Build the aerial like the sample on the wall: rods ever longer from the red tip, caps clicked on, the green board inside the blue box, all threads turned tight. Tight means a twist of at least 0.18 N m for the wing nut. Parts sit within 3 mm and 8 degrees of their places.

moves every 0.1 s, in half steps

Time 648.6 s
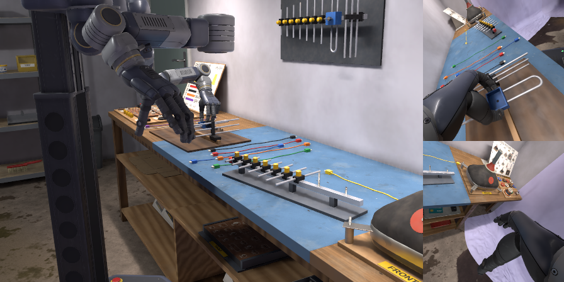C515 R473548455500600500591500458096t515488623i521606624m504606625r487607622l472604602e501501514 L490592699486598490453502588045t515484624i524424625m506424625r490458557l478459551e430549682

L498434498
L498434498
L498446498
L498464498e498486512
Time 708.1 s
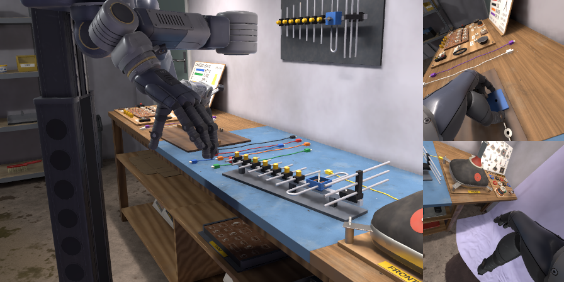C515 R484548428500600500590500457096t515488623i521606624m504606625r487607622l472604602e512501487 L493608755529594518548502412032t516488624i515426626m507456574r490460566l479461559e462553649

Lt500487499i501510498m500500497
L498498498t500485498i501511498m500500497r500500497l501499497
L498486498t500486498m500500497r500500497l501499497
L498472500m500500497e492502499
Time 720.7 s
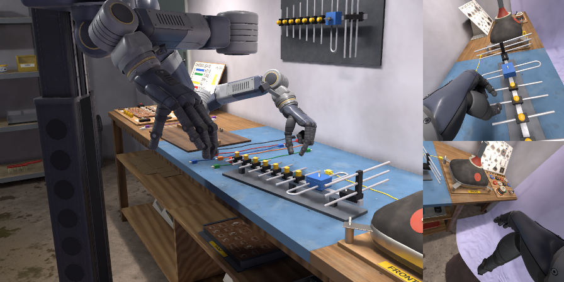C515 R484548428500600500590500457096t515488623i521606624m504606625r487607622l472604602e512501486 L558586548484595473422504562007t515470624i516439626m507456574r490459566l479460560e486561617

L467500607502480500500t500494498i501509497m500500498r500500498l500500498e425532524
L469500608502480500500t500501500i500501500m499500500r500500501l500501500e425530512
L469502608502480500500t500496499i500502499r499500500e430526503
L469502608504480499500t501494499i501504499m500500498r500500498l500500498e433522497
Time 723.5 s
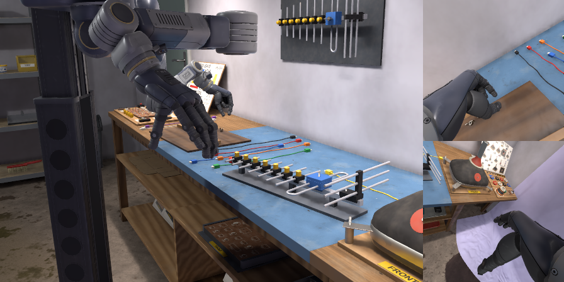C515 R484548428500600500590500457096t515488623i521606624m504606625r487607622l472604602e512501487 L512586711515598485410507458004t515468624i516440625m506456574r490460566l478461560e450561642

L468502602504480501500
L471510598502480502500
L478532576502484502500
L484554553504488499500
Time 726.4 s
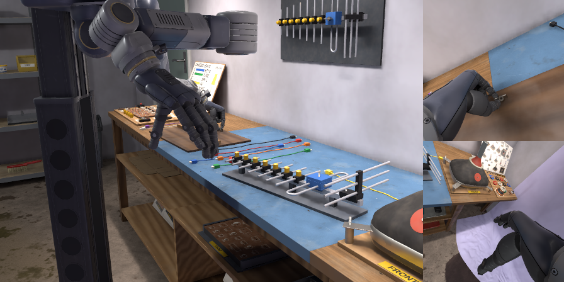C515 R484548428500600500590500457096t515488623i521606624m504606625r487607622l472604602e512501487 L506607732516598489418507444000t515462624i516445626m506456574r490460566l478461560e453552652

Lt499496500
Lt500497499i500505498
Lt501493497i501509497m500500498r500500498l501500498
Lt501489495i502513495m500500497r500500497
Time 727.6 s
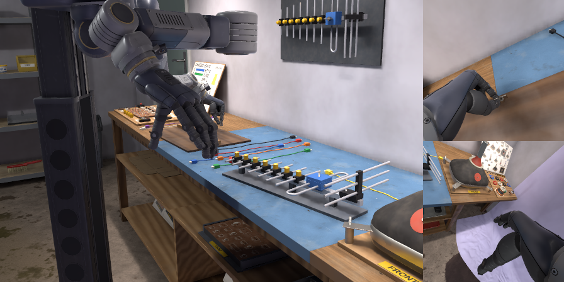C515 R484548428500600500590500457096t515488623i521606624m504606625r487607622l472604602e512501487 L506600732516598489418507443000t515461624i517448626m506456566r490460559l479461553e452552652

L500496498
hold
L498498498m500499498r499499499l500499499
L498494498
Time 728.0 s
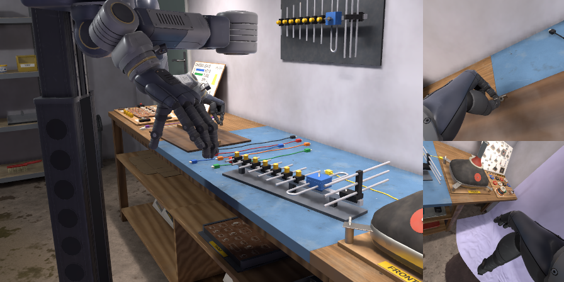C515 R484548428500600500590500457096t515488623i521606624m504606625r487607622l472604602e512501487 L506600732516598489418507444000t515461624i517448626m506456564r490459557l479459552e452552652

L499470496
L504446487i502511496r500499499l500499499
L516438463500502500500
L530444436
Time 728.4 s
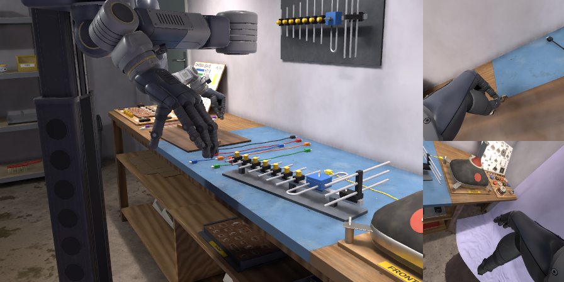C515 R484548428500600500590500457096t515488623i521606624m504606625r487607622l472604602e512501487 L508591729516598490418508444000t515461624i517448626m506455563r490458556l478458551e451554650

L543464416500504500500
L548484405
L551496401498504500500
L551498401
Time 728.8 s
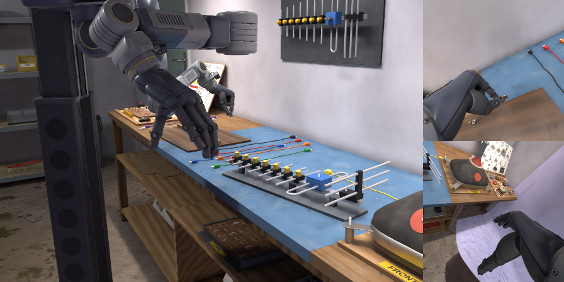C515 R484548428500600500590500457096t515488623i521606624m504606625r487607622l472604602e512501487 L518586709516598489416507446000t515460624i517448626m506455563r490458556l478458551e452562639

L551498401500504500500e500528449
L551498401e498524452
L551498401e501522453
L551500401500504500500
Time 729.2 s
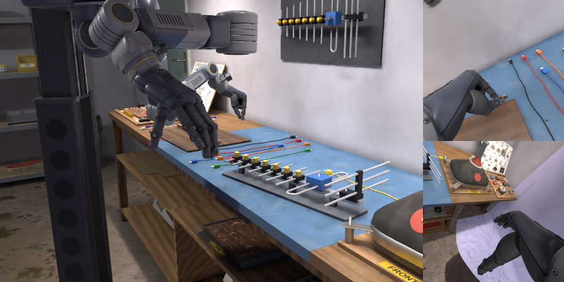C515 R484548428500600500590500457096t515488623i521606624m504606625r487607622l472604602e512501487 L530586688515598489416507447000t515460624i517448626m506455563r490458556l478458551e452568628

L551500401
L551498401498504498500
L549498401498504498500
L547500401500504500500
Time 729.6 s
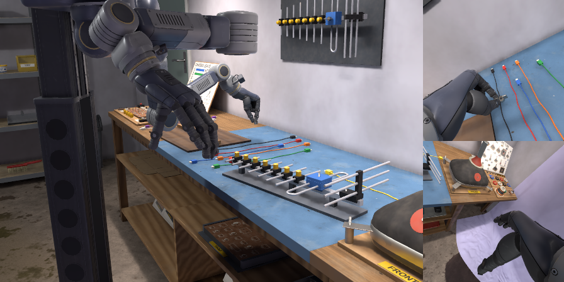C515 R484548428500600500590500457096t515488623i521606624m504606625r487607622l472604602e512501487 L541586666515598488414507449000t515460624i517448626m506455563r490458556l478458551e453571620

L547500399500504500500
L544498398
L540498396500502500500
L538498397500504500500
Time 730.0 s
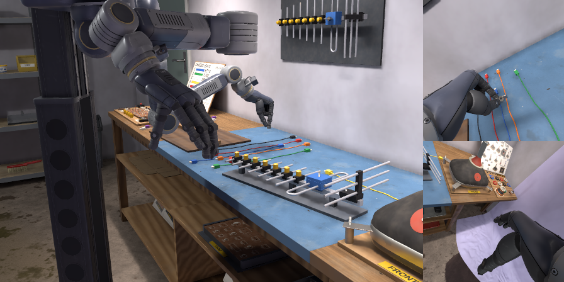C515 R484548428500600500590500457096t515488623i521606624m504606625r487607622l472604602e512501487 L551586644515598489413507451000t515460624i517448626m506455563r490458556l478458551e455572615

L538500397
L536500395500504500500e515498504
L532498394e519496507
L530498394500502498500e527494506
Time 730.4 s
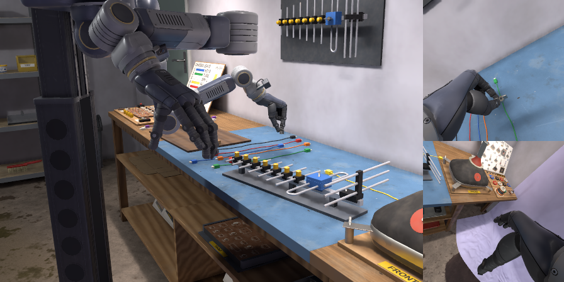C515 R484548428500600500590500457096t515488623i521606624m504606625r487607622l472604602e512501487 L560586621514598488412507453000t515460624i517448626m506455563r490458556l478458551e458572615

L528500394500504498500
L525500393
L523498391500502500500
L521498391500504500500
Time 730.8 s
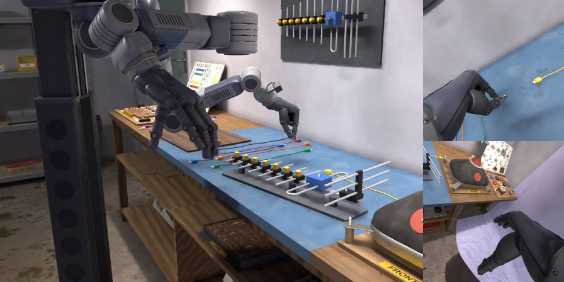C515 R484548428500600500590500457096t515488623i521606624m504606625r487607622l472604602e512501486 L566586597515598488411508455000t515460624i517448626m506455563r490458556l478458551e466570615

L517498392
L515498390
L515498390500504500500e564476482
L513498391e565474475
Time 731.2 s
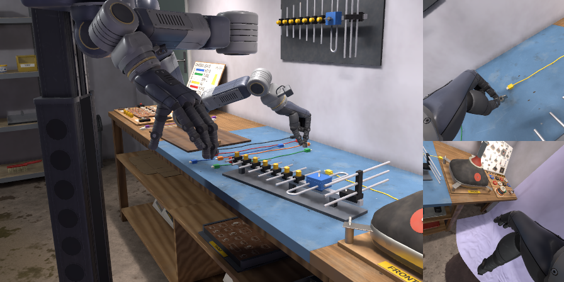C515 R484548428500600500590500457096t515488623i521606624m504606625r487607622l472604602e512501486 L570586573514598488410508457000t515460624i517448626m506455563r490458556l478458551e479566612

L511498393e561472466
L511498391498504500500
L513498391
L513498391500504498500
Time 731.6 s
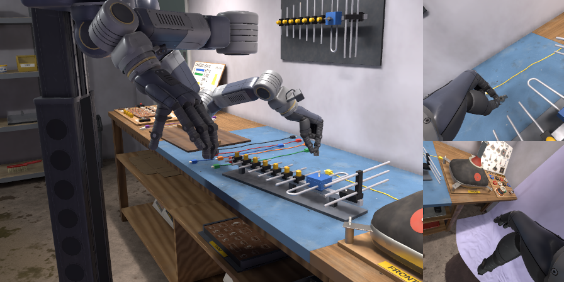C515 R484548428500600500590500457096t515488623i521606624m504606625r487607622l472604602e512501486 L573586549513598488409507459000t515460624i517448626m506455563r490458556l478458551e492559602

L511498391
L511498391
L513498391498504500500
L513498393e531442416
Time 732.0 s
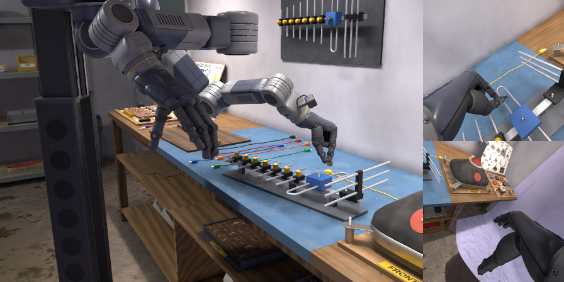C515 R484548427500600500590500457096t515488623i521606624m504606625r487607622l472604602e512501486 L576586524514598488408508461000t515460624i517448626m506455563r490458556l478458551e500550585

L511498393t503488496r500499500
L512498397500504498500
L507508420
L504516451
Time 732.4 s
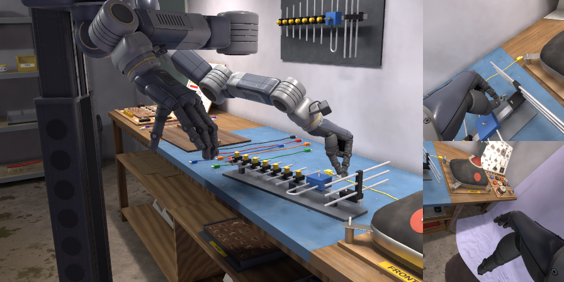C515 R484548427500600500590500457096t515488623i521606624m504606625r487607622l472604602e512501486 L579587502513598488407508463000t516460624i517448626m506455563r490457556l478458551e502536565

L501514480
L500504498
hold
hold
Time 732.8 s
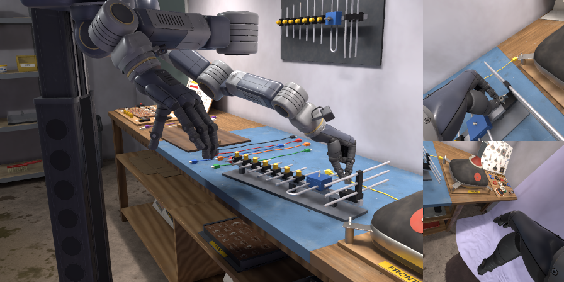C515 R484548428500600500591500457096t515488623i521606624m504606625r487607622l472604602e512501487 L579589499514598487407508463000t516460624i517448626m506455563r490457556l478458551e501534561

hold
hold
L497498505
L497498507
hold
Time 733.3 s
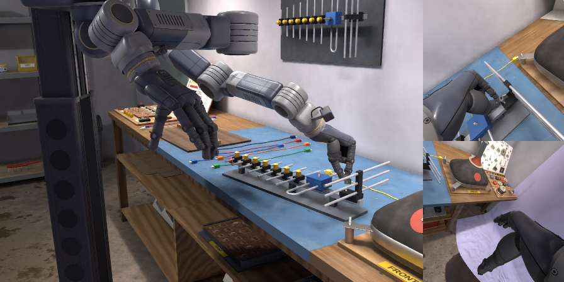C515 R484548427500600500590500457096t515488623i521606624m504606625r487607622l472604602e512501486 L579589499514598487407508463000t516460624i517448626m506455563r490457556l478458551e501534561

hold
hold
L496504503498500498500
L495510505495500497500
L495510505
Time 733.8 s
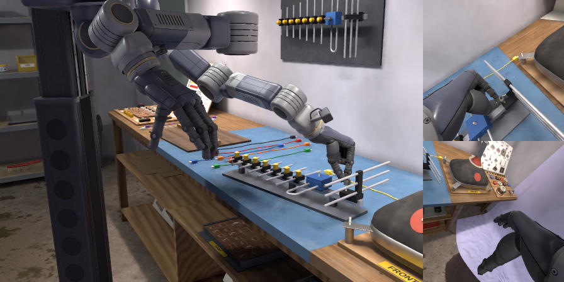C515 R484548427500600500590500457096t515488623i521606624m504606625r487607622l472604602e512501486 L579590500515598486407509463000t516460624i517448626m506455563r490457556l478458551e501536563

L496508503498500498500
L498506502
L498506502
L498508502
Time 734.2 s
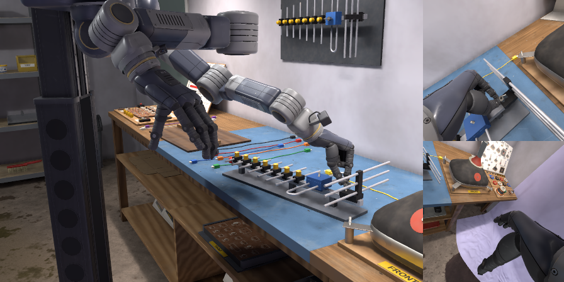C515 R484548427500600500590500457096t515488623i521606624m504606625r487607622l472604602e512501486 L579592500515598485408509463000t516460624i517448626m506455563r490457556l478458551e501537563

L498508502
L496504503
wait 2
Lt501491497i501509497
Lt500497499i500503499
Lt500501500i500499500
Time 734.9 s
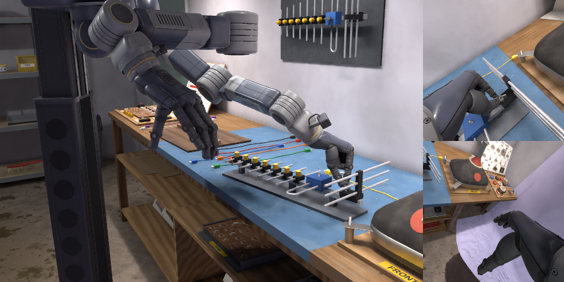C515 R484548427500600500590500457096t515488623i521606624m504606625r487607622l472604602e512501486 L579593500516598485407509463000t516460624i516447626m506455563r490457556l478458551e501537563

L499502504t500502500i500498500
Lt500503500i500497500
Lt501504500i500496500
Lt500507500i499493500m500501505r500502503l500502503
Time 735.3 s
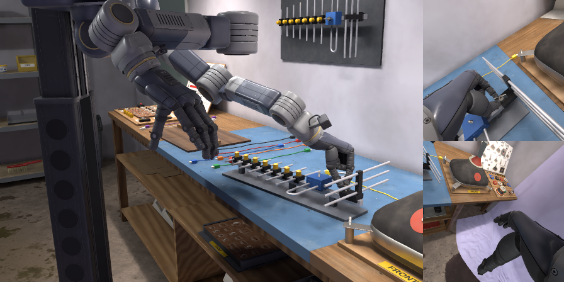C515 R484548427500600500590501457096t515488623i521606624m504606625r487607622l472604602e512501486 L579594500515598485408509463000t516464624i516444626m506455563r490457556l478458551e501537563

Lt500504500i499495500m500501504r500502506l500501503
Lm500501507r500500505l501502506
Lm500500504r500500503l501500504
L498492502m500499504r500500502l500500503
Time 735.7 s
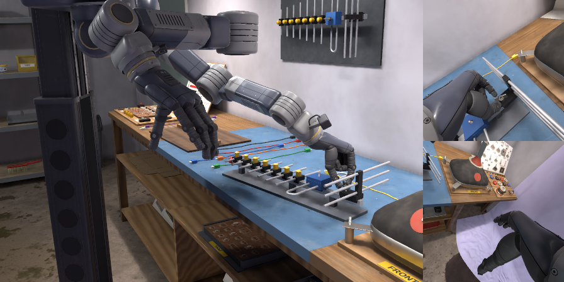C515 R484548427500600500590500457096t515488623i521606624m504606625r487607622l472604602e512501486 L579594500515598485408509463005t516468624i516439626m506457570r490458562l479460556e501537563

L498470502m500500502r500500502l500500502
L496442503m500500502r500500502
L495420509m500500502r500500502
L495412521m500500502l500500501
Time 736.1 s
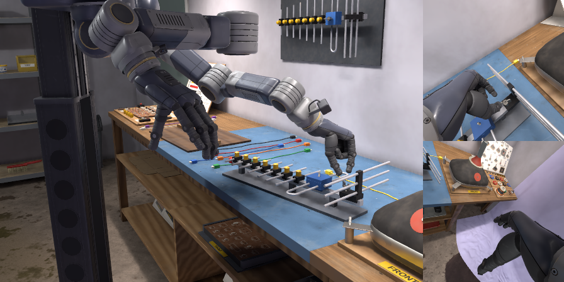C515 R484548427500600500590500457096t515488623i521606624m504606625r487607622l472604602e512501486 L578583500516598485408509463005t516468624i516439626m506456572r490459564l478460558e503537565

L491418542r500501501e521506541
L486432565502498502500m500500501r500501501e519514556
L482458590r500501501l501501501
L478482605502498502500
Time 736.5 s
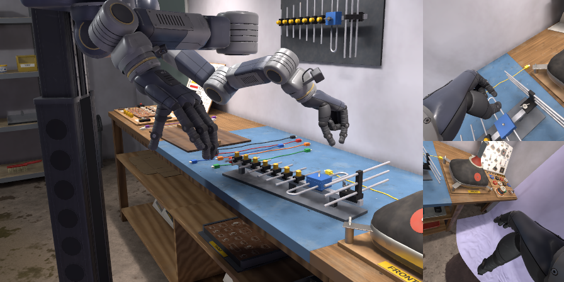C515 R484548427500600501591501457096t515488623i521606624m504606625r487607622l472604602e512501486 L576568513515598486408509462005t516468624i516439626m507456574r490460565l478460559e506541578

L475496611502496502500
L475500611504496501500
L478502613
L478502613502498502500e467538574
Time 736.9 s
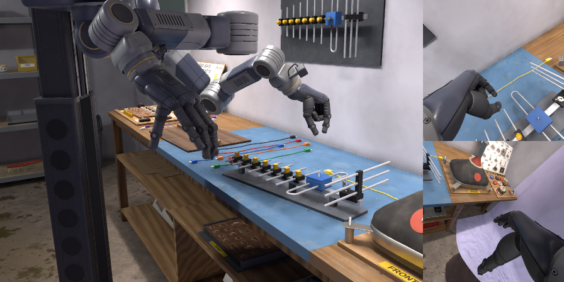C515 R484548427500600500590500457096t515488623i521606624m504606625r487607622l472604602e512501486 L571568537515598488409509461005t516468624i515439626m507456574r490460566l479461560e500552594

L475502611502496502500e465534570
L475502611
L477500611504498501500
L477500611504498501500
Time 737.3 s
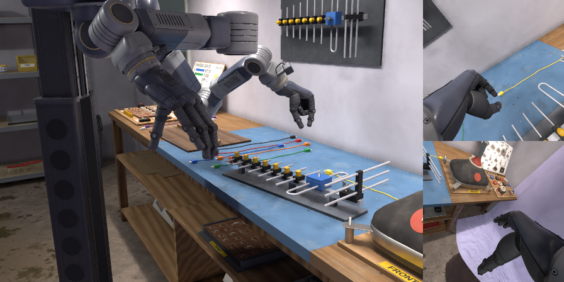C515 R484548428500600500591501457096t515488623i521606624m504606625r487607622l472604602e512501486 L566568562515598490409509459005t516468624i515439626m507456574r490460566l479461560e491560608

L477500609502496502500
L477500609502496502500
L477500609e449518535
L475500609502498502500e448516531
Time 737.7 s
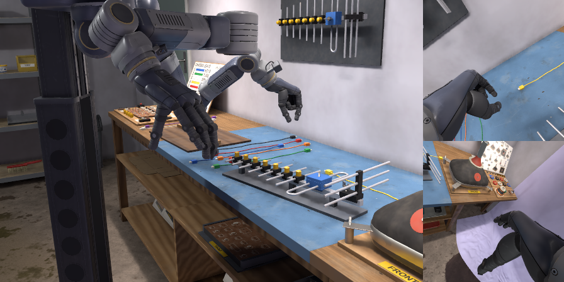C515 R484548428500600500590500457096t515488623i521606624m504606625r487607622l472604602e512501486 L562568585514599491410509457005t516468624i515439626m507456574r490460566l479461560e478565617

L473500610504496501500
L471498610
L471498608502498502500
L468500606502498502500
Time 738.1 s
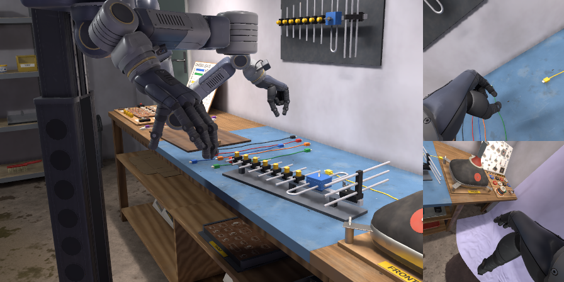C515 R484548428500600500591500457096t515488623i521606624m504606625r487607622l472604602e512501486 L556568609514599493411509456005t516468624i515439626m507456574r490460566l479461560e466569619

L467500607502496502500
L467500607502496502500
L465498607504498501500e476500512
L462498605504498501500e478498516
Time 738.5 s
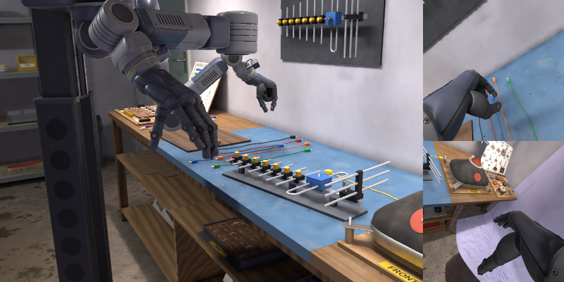C515 R484548428500600500590500457096t515488623i521606624m504606625r487607622l472604602e512501486 L549568633513599495412509454005t516468624i516439626m507456574r490460566l479461560e459570620

L460498606502496502500
L460500604502496502500
L458500604
L458498602502496502500
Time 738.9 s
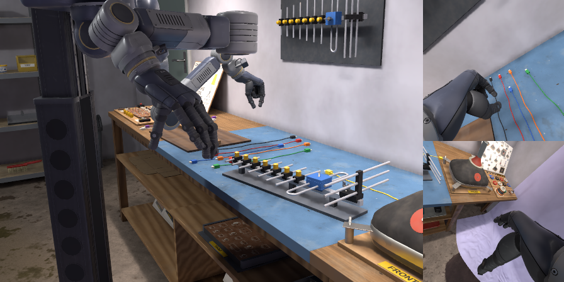C515 R484548428500600500590500457096t515488623i521606624m504606625r487607622l472604602e512501486 L540568656512599497412509452005t516468624i516439626m507456574r490460566l479461560e456570623

L456498602
L453500601502498502500
L451498601504496501500e487486534
L451498601
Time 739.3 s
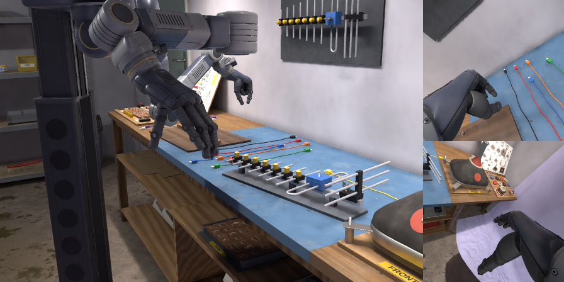C515 R484548428500600500590500457096t515488623i521606624m504606625r487607622l472604602e512501486 L530568678510599499414509450005t516468624i515439626m507456574r490460566l479461560e454567630

L451498601502498500500
L453498601502498500500
L453498601502496502500
L453500599502496502500
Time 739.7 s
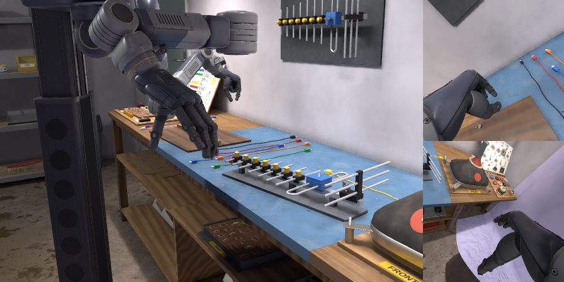C515 R484548428500600500590500457096t515488623i521606624m504606625r487607622l472604602e512501487 L520568700510600500414509449005t516468624i515439626m507456574r490460566l479461560e453562639

L451498601504496501500
L451498601e488464549
L453500597504498501500
L454506594504496501500
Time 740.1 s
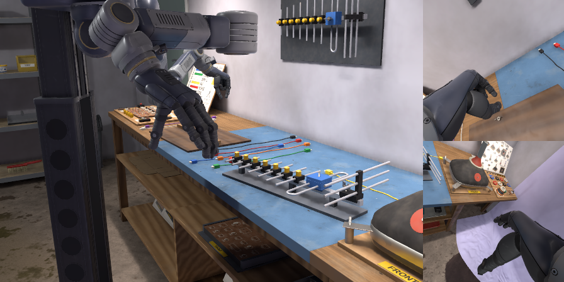C515 R484548428500600500591500457096t515488623i521606624m504606625r487607622l472604602e512501487 L510568723509600502415509448005t516468624i515439626m507456574r490460566l479461560e451555650

L457516588
L462526579502498500500
L469542562
L477556544504498501500
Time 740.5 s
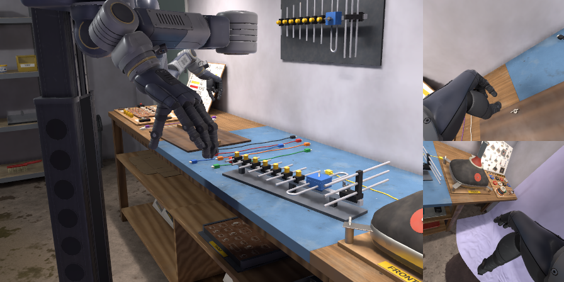C515 R484548428500600500590500457096t515488623i521606624m504606625r487607622l472604602e512501487 L502575740508600503416509446005t516468624i515439626m507456574r490460566l479461560e451547657

L486564525
L495566509502498500500
L498568500
L498566498
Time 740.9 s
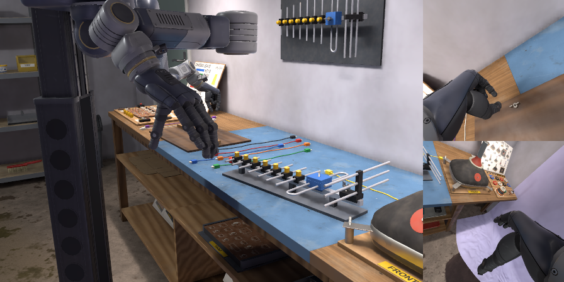C515 R484548428500600500590500457096t515488623i521606624m504606625r487607622l472604602e512501487 L500589744508600504417509446005t516468624i515439626m507456574r490460566l479461560e452547657

L498562498
L500554498
L499532496
hold
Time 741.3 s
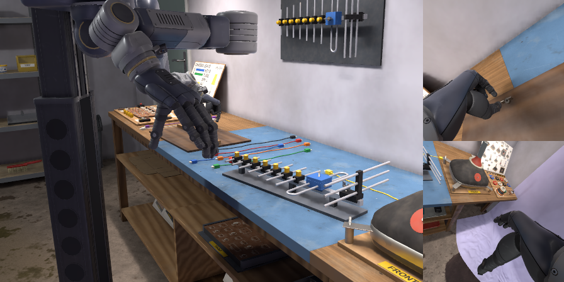C515 R484548428500600500591500457096t515488623i521606624m504606625r487607622l472604602e512501487 L500601744508600504417509445005t516468624i515439626m507456574r490460566l479461560e453548656

hold
hold
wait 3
L499498496
hold
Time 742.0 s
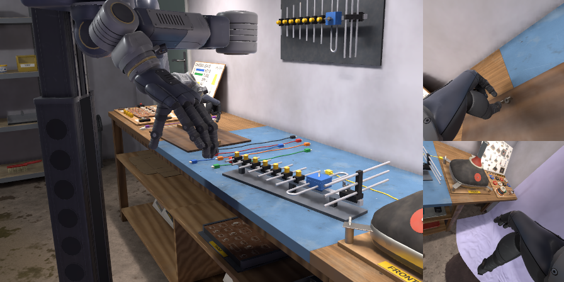C515 R484548428500600500590500457096t515488623i521606624m504606625r487607622l472604602e512501487 L500601743508600505417509445005t516468624i515439626m507456574r490460566l479461560e453548655

hold
hold
L500510498500504500500
L500522498500506500500
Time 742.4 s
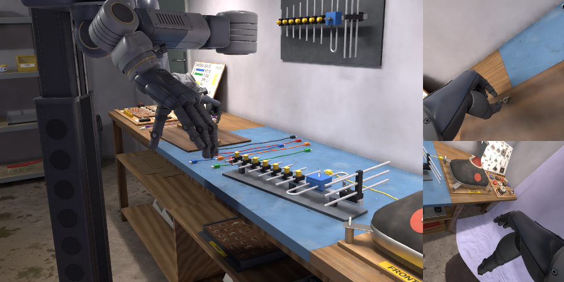C515 R484548428500600500590500457096t515488623i521606624m504606625r487607622l472604602e512501487 L500603743508600504416509447005t516468624i515439626m507456574r490460566l479461560e453548656

L500526498
L500524498
L498514498
hold
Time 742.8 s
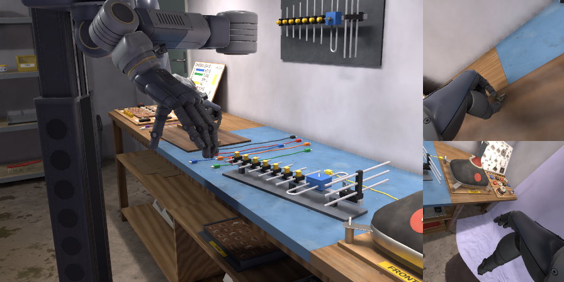C515 R484548428500600500590500457096t515488623i521606624m504606625r487607622l472604602e512501487 L501607743508600504415509448005t516468624i515439626m507456574r490460566l479461560e454547656

hold
Lt500496500i501506500
Li501507500
Lt500495500i501507499
Lt499496500i500506499
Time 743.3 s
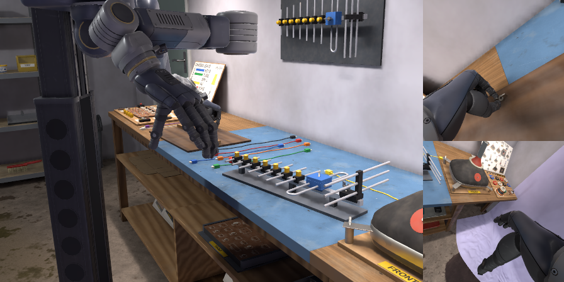C515 R484548428500600500590500457096t515488623i521606624m504606625r487607622l472604602e512501487 L501607743508600504415509448000t516464624i516445626m507456574r490460566l479461560e454547656

L498496498t499496500
L498484498t499499500i500502500
L498470498t501496498i501504498l500500499
L498464500t502492497i502509496m500500497r500500498l500500498
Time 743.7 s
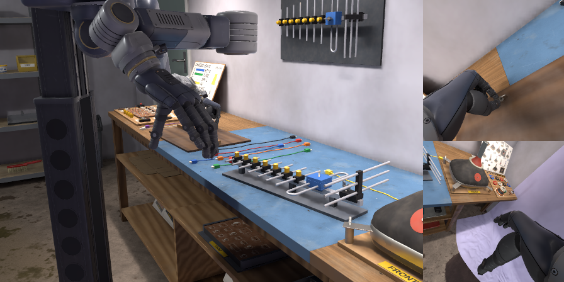C515 R484548428500600500590500457096t515488623i521606624m504606625r487607622l472604602e512501487 L500604743508600504415509448000t515463625i516448626m507456574r490460566l479461560e453548656

L500466500t502489496i502511496r500500497l501500497
L500478498m500500497r500500497
Lm500500497r500500497l501500497
L498498498m500500497r500500497
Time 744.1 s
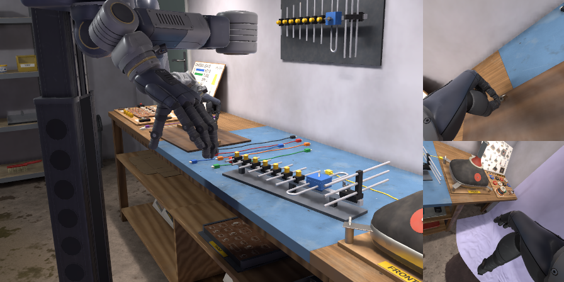C515 R484548428500600500590500457096t515488623i521606624m504606625r487607622l472604602e512501487 L501600743508600504415509448000t515462624i517449625m507456570r490460562l479461556e453548656

Lt501489497m500500497r500500497l500500498
L500492498m500500497r500500497l500500498
L499470496e490500502
L501444492m500500497r500499498l500499498
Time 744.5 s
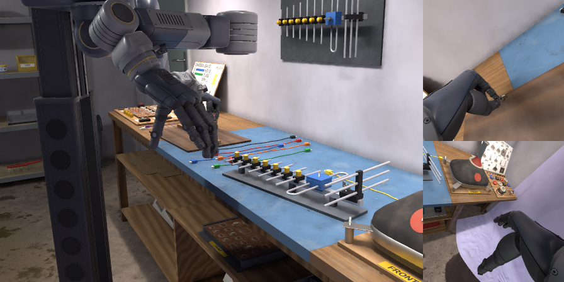C515 R484548428500600500590500457096t515488623i521606624m504606625r487607622l472604602e512501487 L501597743508600504415509448000t515461624i517448626m507456566r491460559l479461554e452548656

L508426476
L519426456500502500500
L534446432i502510496m500499498r499499499l500499499
L543470414498502498500
